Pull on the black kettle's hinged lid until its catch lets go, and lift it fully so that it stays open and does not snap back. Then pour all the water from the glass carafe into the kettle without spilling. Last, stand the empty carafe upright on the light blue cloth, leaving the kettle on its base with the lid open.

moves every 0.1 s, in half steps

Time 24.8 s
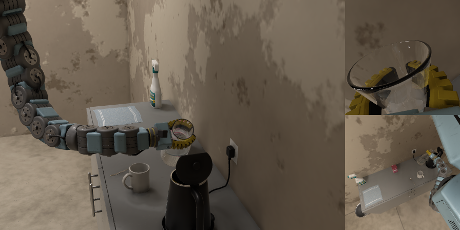C523 R515653567595504532520569431021e401655569

R504514476538502514500
R507512483536502514500
R507506489525502509500
R505498497511500505500
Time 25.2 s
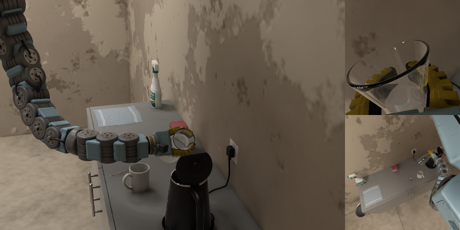C523 R516656563595503531515584447021e403655567

hold
hold
hold
hold
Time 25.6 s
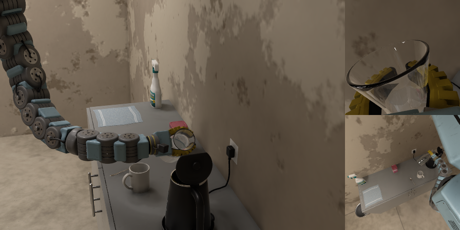C523 R516656563595503532515583447021e403655567

hold
R502496499
hold
hold
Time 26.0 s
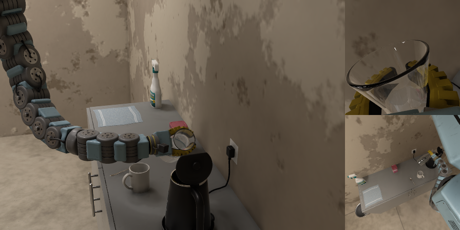C523 R516656563595503532515583447021e403655567

hold
R504500493517500507500
R506502487528500510500
R506502487532500513500
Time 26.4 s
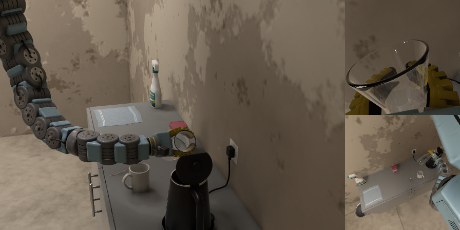C523 R516656561595502532514588455021e404655566

R504504493530500512500
R503504495528502510500
R503500495525502509500
R503498495522500510500
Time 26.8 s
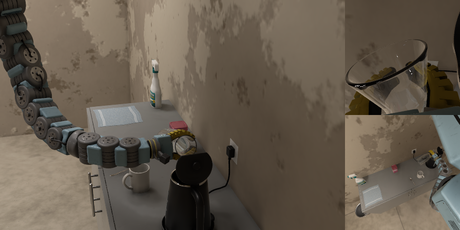C523 R517657560595501532509595471021e405655566

R503496497518500509500
R503496497517500507500
R503496497517500507500
R503496497515502506500
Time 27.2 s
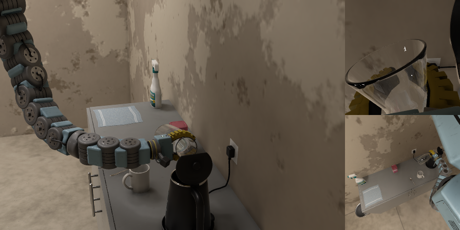C523 R517657560594501533506598479020e405654565

R503496497515500506500
R503496497517500507500
R503494495517500507500
R502496499514500508500
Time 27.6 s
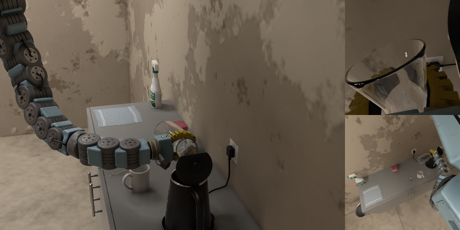C523 R517657559595500533505599487020e405654565

R503498497514500508500
R503498497515500506500
R503496495515500506500
R503496497515500506500
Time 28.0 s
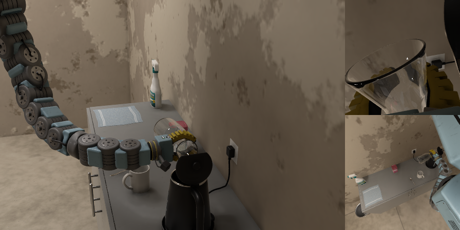C523 R517657559594499533503600494020e406654565

R503496497517500507500
R503496497516500508500
R503494495514500508500
R503494497515500506500
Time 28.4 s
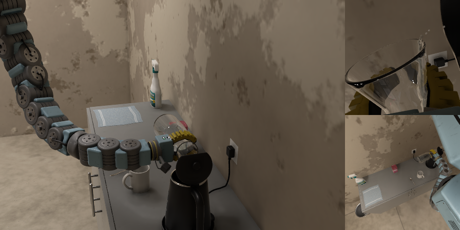C523 R517657558594499533500600502020e406654564

R503494497517500507500
R503494497518500509500
R503494495516500508500
R503496497514500508500
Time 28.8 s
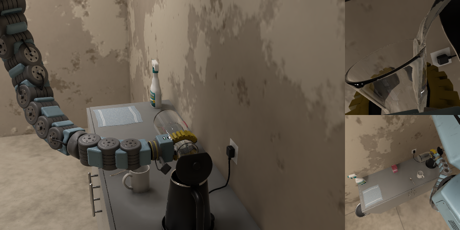C523 R517656557594499533497599511020e406653564

R503496495514500508500
R503494495516500508500
R502494494517500507500
R503496497515500506500
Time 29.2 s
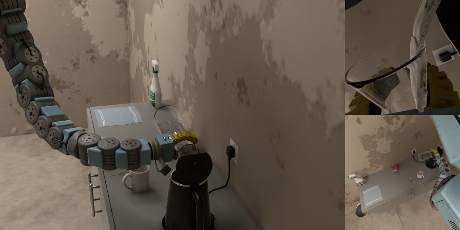C523 R518655556594499533495598520020e407653563

R503496497513500506500
R503494497513500506500
R502496494515500506500
R502496494515500506500
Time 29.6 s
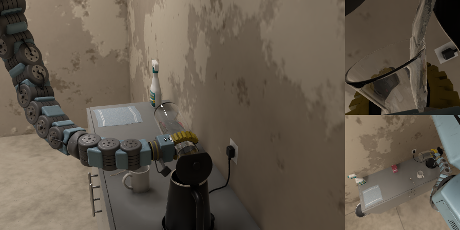C523 R518655555595498533493596527020e407653562

R503496495513500507500
R503496497513500507500
R503494497513500506500
R502494494515500506500
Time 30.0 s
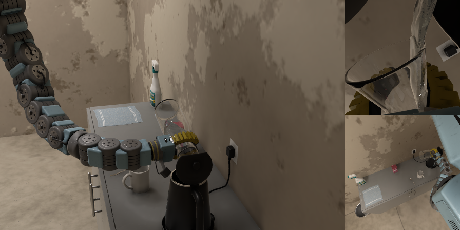C523 R518654554595498532490593534020e407652562

R504494491517500507500
R505494489519500507500
R505494489519500507500
R503494490517500507500
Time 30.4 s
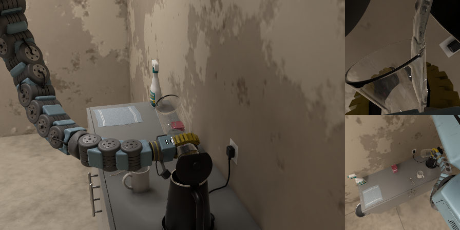C523 R519653552595497532487588545020e408651560

R504496491517500507500
R505496489517500505500
R505494489515502504500
R502496492509502504500
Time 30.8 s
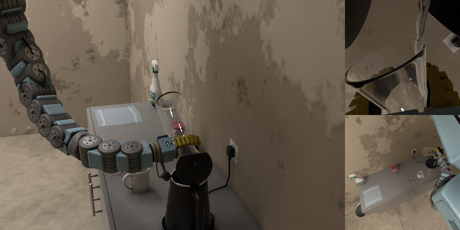C523 R519653550595496531485582555020e409650559

hold
hold
hold
hold
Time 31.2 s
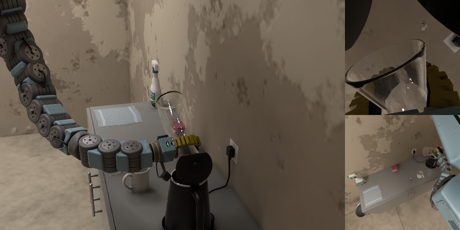C523 R519653550595496531485582555020e409650559

hold
hold
hold
hold
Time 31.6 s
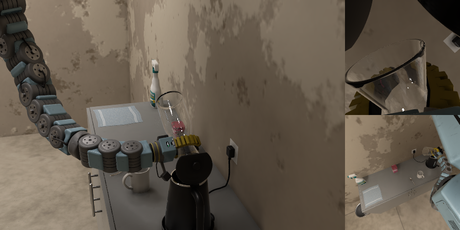C523 R519653550595496531485582555020e409650559

R501500502501500502500
R499504512486500498500
R494506521471498492500
R493508525465498491500
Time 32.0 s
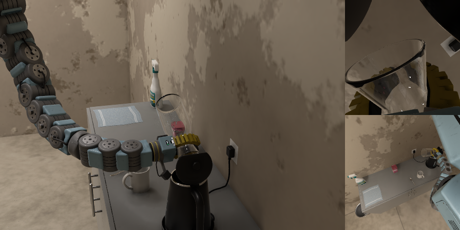C523 R519653552595497532487587547020e408651561

R494506523465500491500
R494502523465500491500
R494502523465498491500
R494498530467498491500
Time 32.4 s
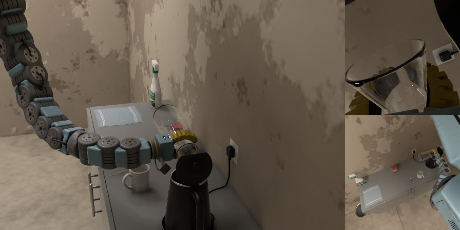C523 R517655557595499532495598518020e406654564

R491496543469496494500e481504516
R483496572472492497500e475508524
R479502594478490498500e468512535
R474500613484488498500e467514539
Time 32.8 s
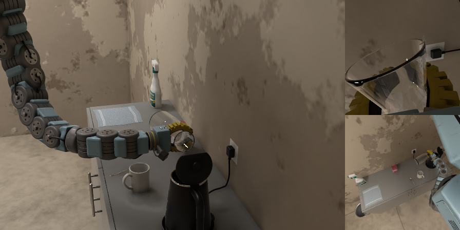C523 R514655573593504536500599489020e400656570

R473500617487488501500e467510537
R471502618487486501500e470508535
R471502618485486500500e475504533
R469504616484486500500e476500529
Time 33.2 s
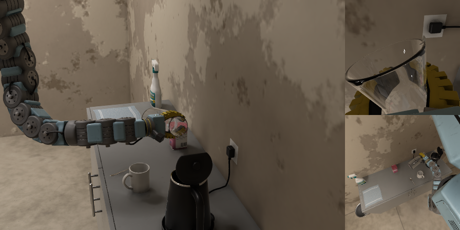C523 R508655595590508542502597478020e393658578

R468502620484486500500e479494523
R467504617482488499500e483490518
R465500617480488499500e487482511
R462504612480488499500e492478508
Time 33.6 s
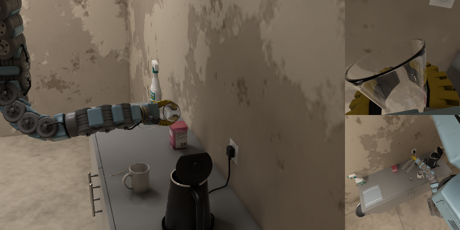C523 R500656625586515548507591460020e389655582

R463502610480488497500e500480515
R463504608480488497500
R463502600482490497500
R465498602480492497500
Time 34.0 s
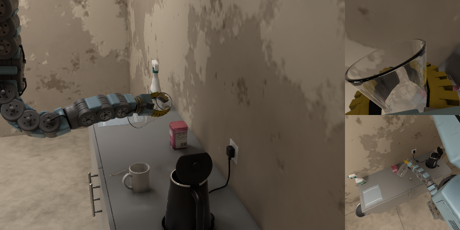C523 R491657648584519552515582445020e387656591

R462502606476492496500
R456500611477492494500
R454500610477492494500
R452506609474492495500
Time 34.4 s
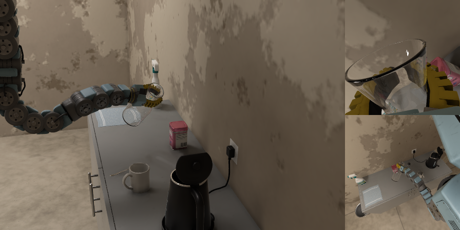C523 R482658673582524552524568431020e382661613

R452504611475494493500
R450502611475494491500
R448504610477494492500e465500592
R449504608478496490500e461496591
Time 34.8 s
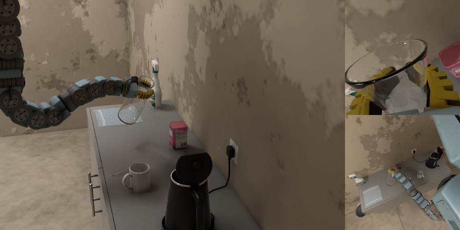C523 R471659697582527550532551420020e374663635

R447502608478496488490
R447504608480496491500
R447508608482498491500
R447504606485498488500e452484587
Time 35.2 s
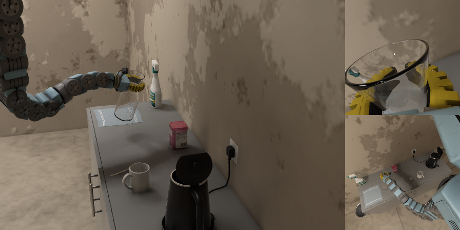C523 R461661718584526548538535414018e362660656

R446508604485498488500e462486573
R448506602487498488500e480490561
R448504604491498487500e497498551
R446508602491498487500
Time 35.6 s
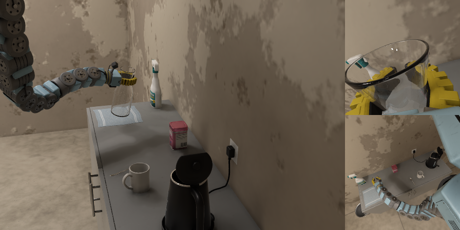C523 R449662742587520546542521412018e357659670

R447508606493498486500
R448508604495500486500
R455508593496502491490
R460510582496502493500
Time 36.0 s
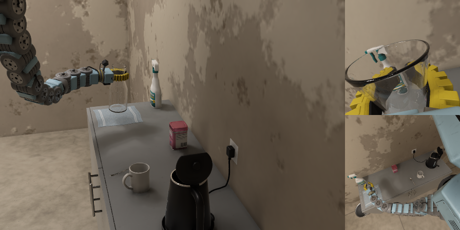C523 R436664767589507545544511411017e358658684

R470520567497502495500
R479528548499502498500
R486536536499502498500
R496542522
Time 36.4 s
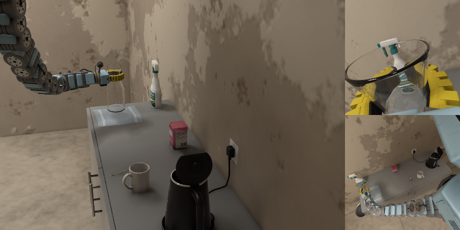C523 R429670779590501544544507411016e357654697

R503542511
R508540502499502504500
R506530500
R504514499499502504500
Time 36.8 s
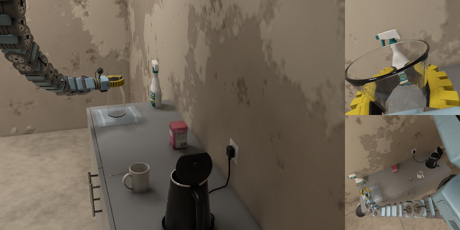C523 R429677781590500544544507411016e357651703

R503508497
hold
hold
hold
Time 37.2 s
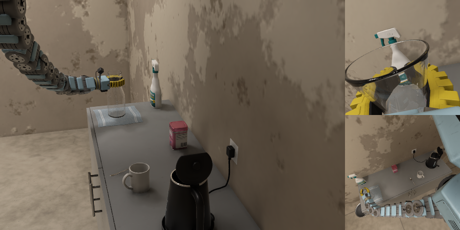C523 R429678781590502544543506410016e357651704

hold
R498500499503500503500
hold
R501500498
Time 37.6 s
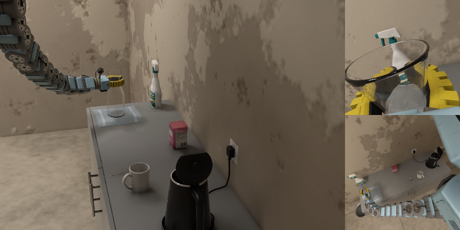C523 R429678781590502544544508410016e357651703

hold
hold
hold
R500498500503500503500
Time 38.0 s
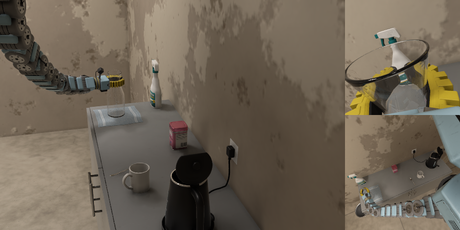C523 R429678781590502544543508410016e357651703

hold
hold
hold
R500498500503500503500
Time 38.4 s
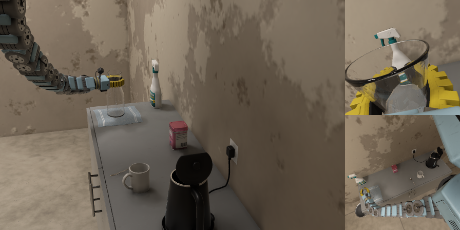C523 R429678781590502544543510410016e357652703

hold
hold
hold
R501500502499500498540
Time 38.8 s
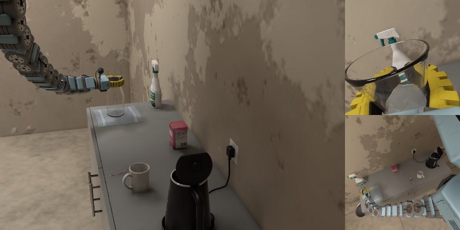C523 R429677781590503544543511411016e357652702

R501500502499500498540
R500500500500500500540
R499500498499500502540
R500500500499500502529
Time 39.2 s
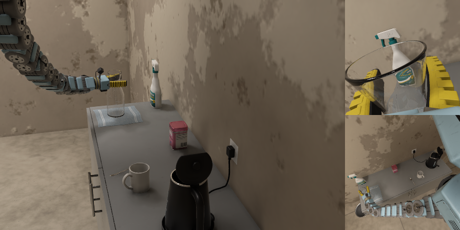C523 R429677781590502544544510411072e357652703

hold
R500500500
R486504490493502496500
R464508480491502496500
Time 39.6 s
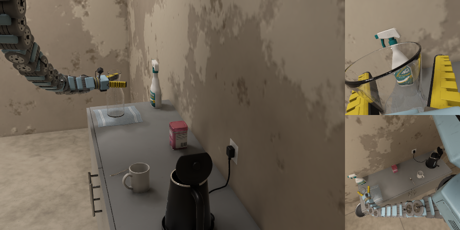C523 R428677781590502543543507410092e356652702

R438506469497500497500
R420496460
R410486456
R412474458
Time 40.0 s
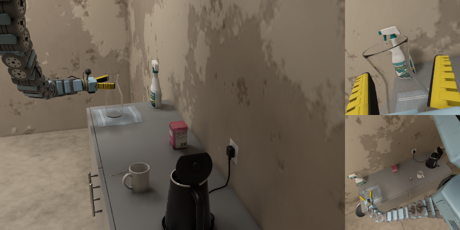C523 R412677773590503544543505410092e345660690

R427474464
R443478473
R467482485
R485492496
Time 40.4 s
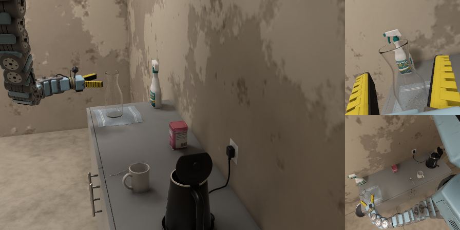C523 R399672766590503544544505410092e336662682

hold
R500498500
hold
hold
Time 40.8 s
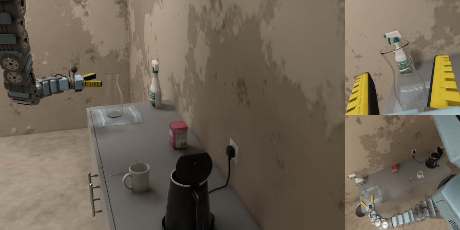C523 R399672766590502543543505410092e336662682

hold
hold
hold
hold
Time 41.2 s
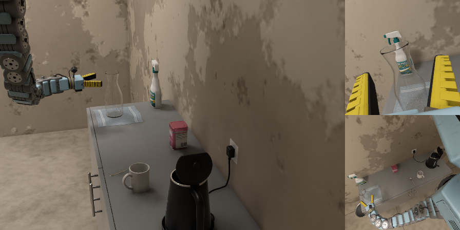C523 R399672766590502543543505410092e336662682

hold
hold
hold
hold
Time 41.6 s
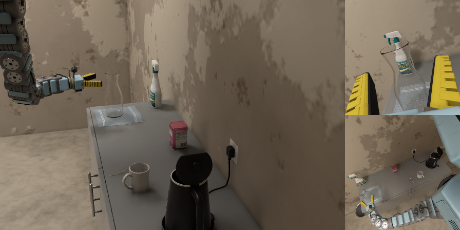C523 R399672766590502543543505410092e336662682

hold
hold
hold
hold
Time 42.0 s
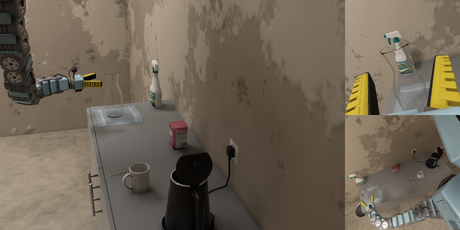C523 R399672766590502543543505410092e336662682

done
